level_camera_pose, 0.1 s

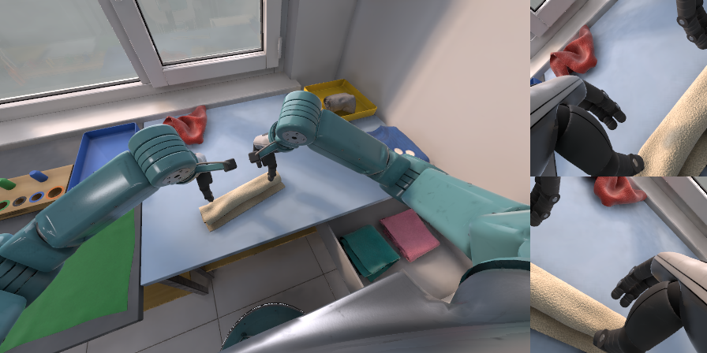R 2 414 317, 2 99 -17, -42 16 89, 44, tips 15 18 124, 21 77 125, 4 77 125. L -143 414 259, 10 99 -13, 32 -16 -93, 46, tips 15 -17 124, 21 -78 126, 4 -78 125. Base. Head -20 54. Camera 1203, 0 81 58, 100 0 0
R501603329502599483458516589044t500500500i500500500m500500500 L464603315510599487532484407046t500500500i500500500m500500500 B500500500 E500500

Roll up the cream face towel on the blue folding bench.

R500605330502599485453514587065t500489500i500510500m500511500 L465605313510599488537485408066t500510500i500490500m500491500
